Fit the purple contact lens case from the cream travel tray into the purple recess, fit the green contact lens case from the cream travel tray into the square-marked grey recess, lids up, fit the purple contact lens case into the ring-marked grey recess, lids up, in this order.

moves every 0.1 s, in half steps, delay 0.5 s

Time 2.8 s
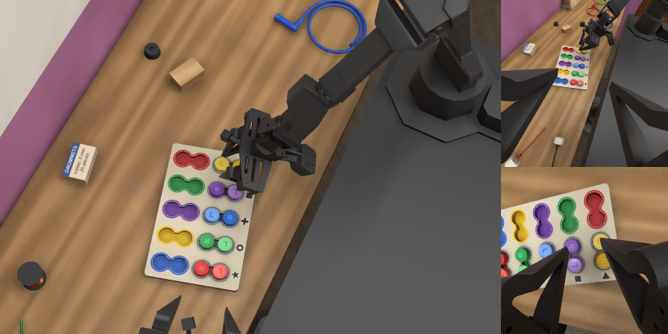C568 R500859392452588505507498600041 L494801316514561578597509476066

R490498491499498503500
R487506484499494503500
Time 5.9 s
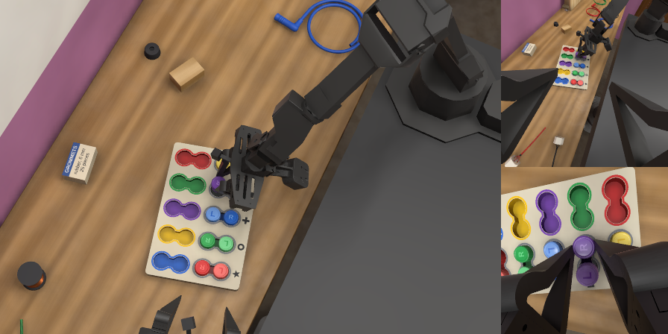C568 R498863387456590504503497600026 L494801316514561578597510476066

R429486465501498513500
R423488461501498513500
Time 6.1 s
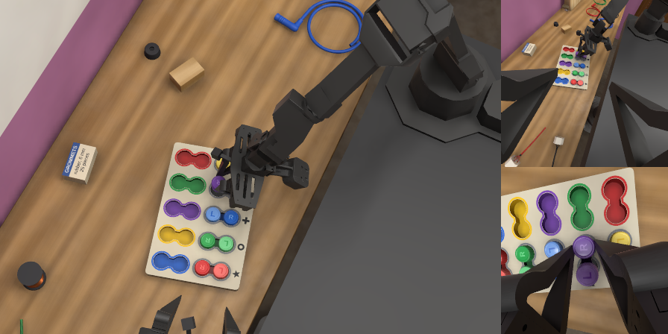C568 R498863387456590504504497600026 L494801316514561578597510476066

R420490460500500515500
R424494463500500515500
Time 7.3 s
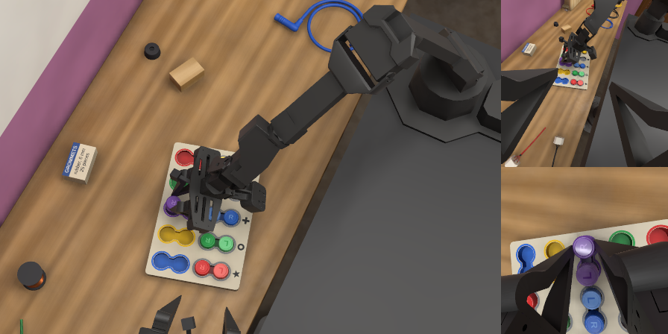C568 R477865377446584504503497600026 L494801316514561578597510476066

R495506498499500503500
R497508499500500500500
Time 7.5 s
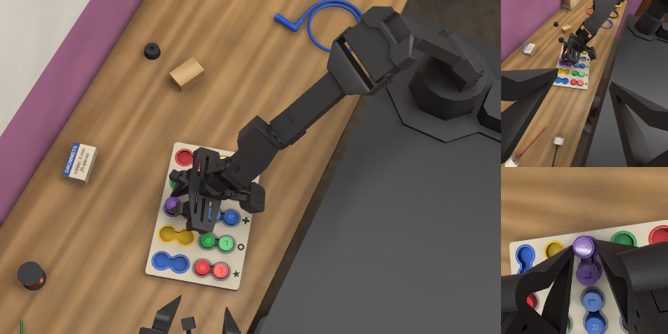C568 R477865377446584504503497600026 L494801316514561578597510476066

R500510500
R501510497499498498500
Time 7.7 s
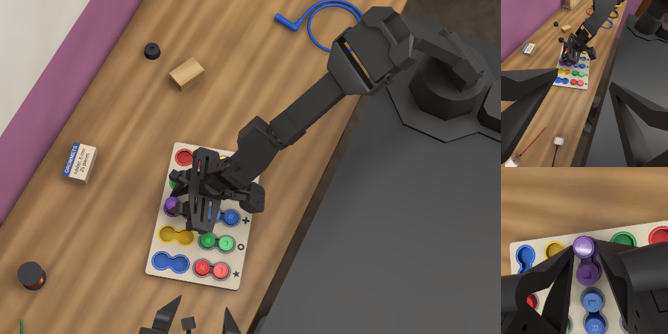C568 R477865377446584504503497600026 L494801317514561578597510476066

R497508497500498500500
R494508496
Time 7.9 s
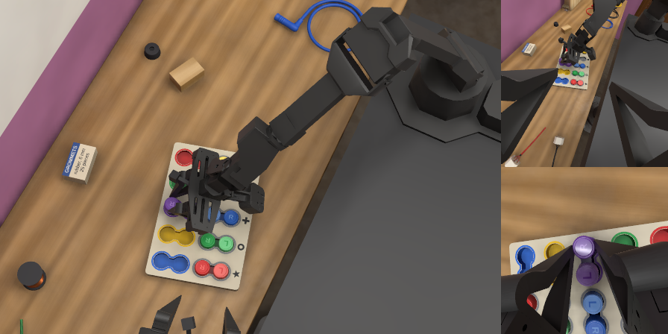C568 R477865377445583504503498600026 L494801317514561578597510476066

R492506497499500503500
R490502496498500505500
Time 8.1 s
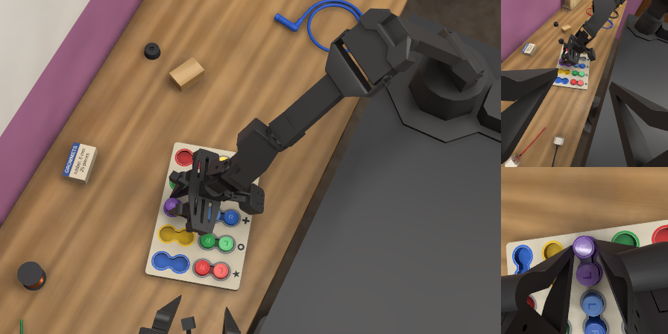C568 R477867377446584504503497600026 L494801317514561578596510476066

hold
hold
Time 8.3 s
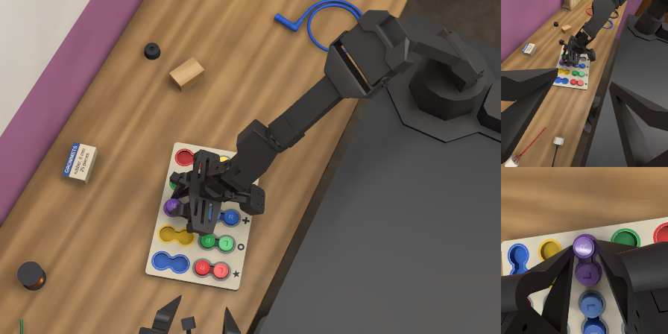C568 R478869377447584504502497600026 L494801317514561578596510476066

hold
hold
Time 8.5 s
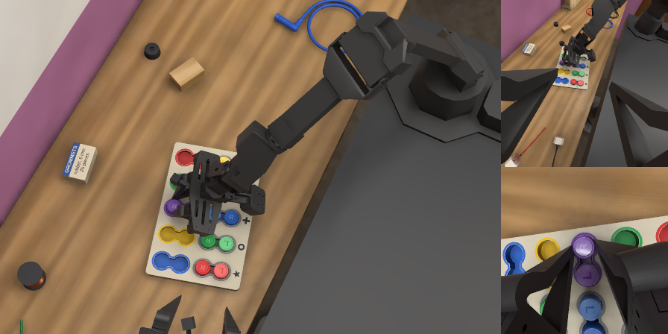C568 R478870377447585504502496600026 L494801317514561578596510476066

R496494495498500501515
hold
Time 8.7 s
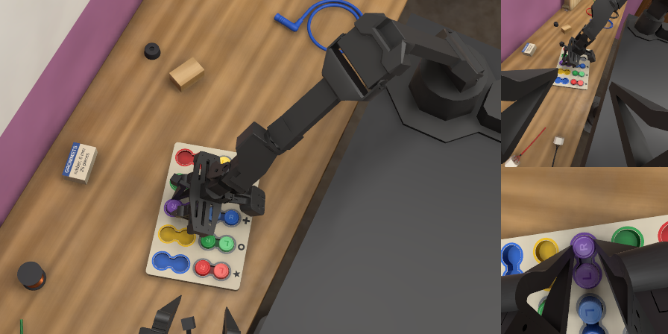C568 R477870377446584504503497600026 L494801317514561578596510476066

hold
R495494493499498503500
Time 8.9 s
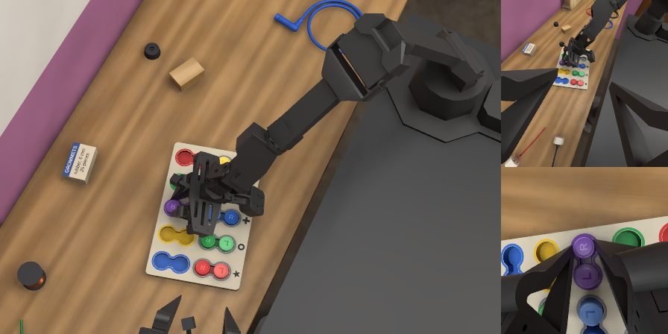C568 R477870377446584504503497600026 L494801317514561578596510476066

hold
hold
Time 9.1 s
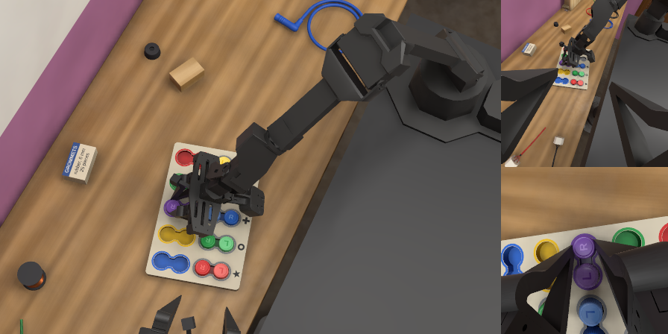C568 R477870377446584504503497600041 L494801317514561578596510476066

hold
R492460492498500505500
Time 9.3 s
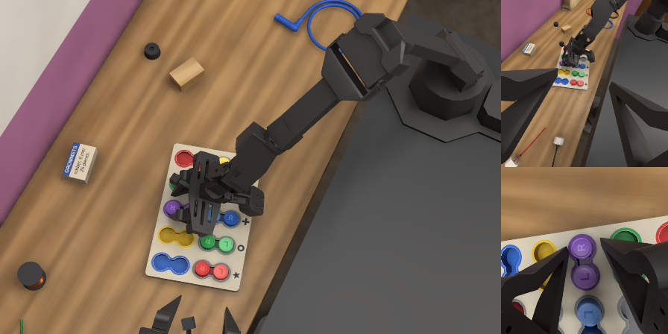C568 R477870377446584504503497600041 L494801317514561578596510476066

R492428490496500506500
R504412479495498504500
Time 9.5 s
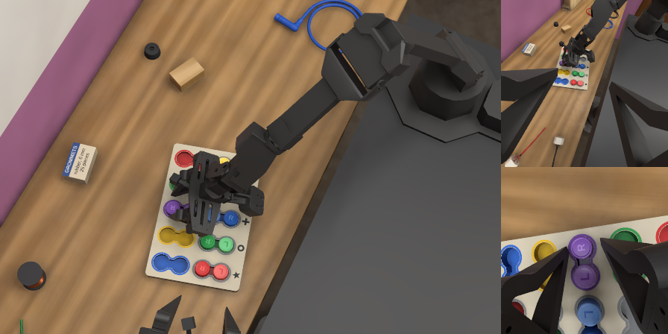C568 R477870377446584504503497600041 L494801317514561578596510476066

R515402463494496502500
R530410448493494499500
R543428436493494494500
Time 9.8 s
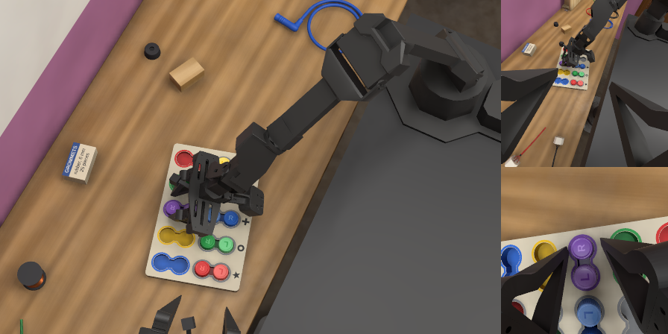C568 R477870377446584504503497600041 L494801317514561578596510476066

R547440430493492494500
R545450427493492494500
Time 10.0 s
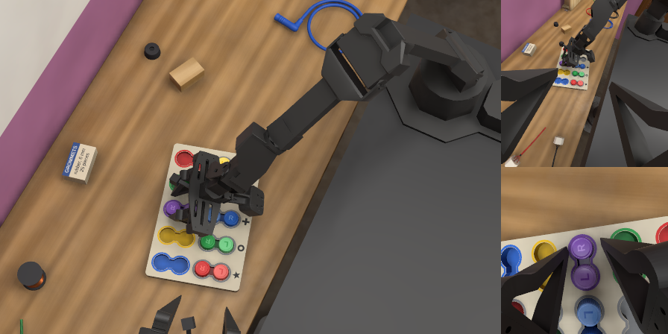C568 R477870377447584505503496600041 L494801317514561578596510476066

R543474432493492494500
R541496442494494492500
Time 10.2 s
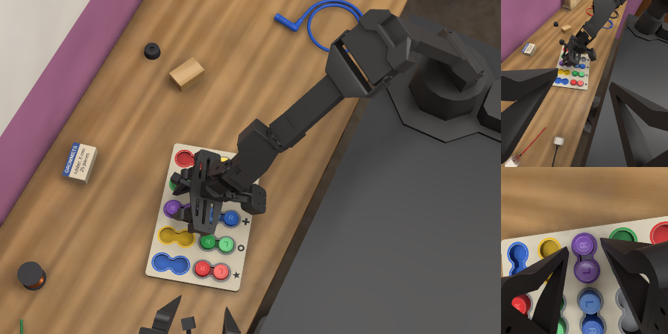C568 R479865375447585504502496600041 L494801317514561578596510476066

R530504457497496493500
R519510473
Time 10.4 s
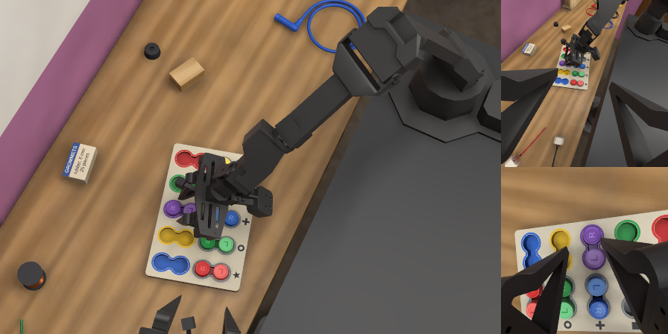C568 R482863372450586503500497600041 L494801317514561578596510476066

R506508484501498497500
hold
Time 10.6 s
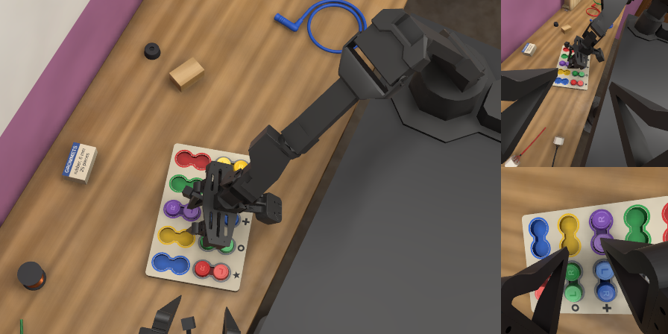C568 R488863366454589501497497600041 L494801317514561578596510476066

R494494492
hold
